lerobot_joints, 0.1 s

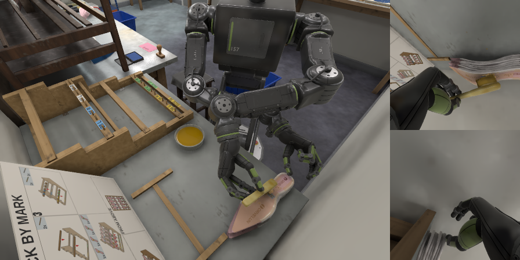R joints 59 -8 -90 78 -21 -46 8, 522 252 853, 96 6 -27, -3 99 10, 40, tips 14 19 125, 23 74 125, 6 75 125, -10 40 66, -21 39 60. L joints 85 6 -91 66 -151 90 148, 660 116 933, 48 87 -13, -55 42 73, 4, tips 12 -37 123, 21 -53 126, 4 -58 125, -13 -61 122, -28 -65 110. Torso joints 335. Base. Camera 901 40 1387, -63 -21 -75, -31 95 -1
{"right_j1.pos": 58.8, "right_j2.pos": -7.8, "right_j3.pos": -89.9, "right_j4.pos": 78.1, "right_j5.pos": -20.6, "right_j6.pos": -45.8, "right_j7.pos": 8.4, "right_grip.pos": 42, "right_thumb_x.pos": 14.0, "right_thumb_y.pos": 19.4, "right_thumb_z.pos": 124.6, "right_index_x.pos": 23.4, "right_index_y.pos": 74.4, "right_index_z.pos": 125.2, "right_middle_x.pos": 6.0, "right_middle_y.pos": 74.6, "right_middle_z.pos": 124.9, "right_ring_x.pos": -9.9, "right_ring_y.pos": 40.0, "right_ring_z.pos": 66.1, "right_little_x.pos": -21.5, "right_little_y.pos": 39.0, "right_little_z.pos": 59.7, "left_j1.pos": 85.1, "left_j2.pos": 5.8, "left_j3.pos": -91.3, "left_j4.pos": 66.2, "left_j5.pos": -150.8, "left_j6.pos": 90.0, "left_j7.pos": 147.6, "left_grip.pos": 4, "left_thumb_x.pos": 11.9, "left_thumb_y.pos": -37.1, "left_thumb_z.pos": 123.4, "left_index_x.pos": 21.4, "left_index_y.pos": -53.4, "left_index_z.pos": 126.4, "left_middle_x.pos": 3.9, "left_middle_y.pos": -58.3, "left_middle_z.pos": 124.6, "left_ring_x.pos": -12.9, "left_ring_y.pos": -60.7, "left_ring_z.pos": 121.7, "left_little_x.pos": -27.9, "left_little_y.pos": -64.7, "left_little_z.pos": 109.6, "t1.pos": 334.9, "forward.pos": 0.0, "left.pos": 0.0, "turn_left.pos": 0.0}

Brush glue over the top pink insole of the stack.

{"right_j1.pos": 58.7, "right_j2.pos": -7.9, "right_j3.pos": -89.9, "right_j4.pos": 77.9, "right_j5.pos": -20.7, "right_j6.pos": -45.6, "right_j7.pos": 8.7, "right_grip.pos": 42, "right_thumb_x.pos": 19.7, "right_thumb_y.pos": 18.6, "right_thumb_z.pos": 124.7, "right_index_x.pos": 23.4, "right_index_y.pos": 74.6, "right_index_z.pos": 125.2, "right_middle_x.pos": 6.0, "right_middle_y.pos": 74.8, "right_middle_z.pos": 124.9, "right_ring_x.pos": -9.9, "right_ring_y.pos": 40.0, "right_ring_z.pos": 66.2, "right_little_x.pos": -21.2, "right_little_y.pos": 39.1, "right_little_z.pos": 59.8, "left_j1.pos": 85.4, "left_j2.pos": 6.6, "left_j3.pos": -91.2, "left_j4.pos": 67.8, "left_j5.pos": -150.8, "left_j6.pos": 90.5, "left_j7.pos": 148.2, "left_grip.pos": 0, "left_thumb_x.pos": 15.0, "left_thumb_y.pos": -49.3, "left_thumb_z.pos": 119.5, "left_index_x.pos": 20.3, "left_index_y.pos": -47.6, "left_index_z.pos": 124.5, "left_middle_x.pos": 4.0, "left_middle_y.pos": -56.9, "left_middle_z.pos": 123.9, "left_ring_x.pos": -12.2, "left_ring_y.pos": -56.5, "left_ring_z.pos": 120.5, "left_little_x.pos": -27.9, "left_little_y.pos": -64.7, "left_little_z.pos": 109.6, "t1.pos": 334.4, "forward.pos": 0.0, "left.pos": 0.0, "turn_left.pos": 0.0}
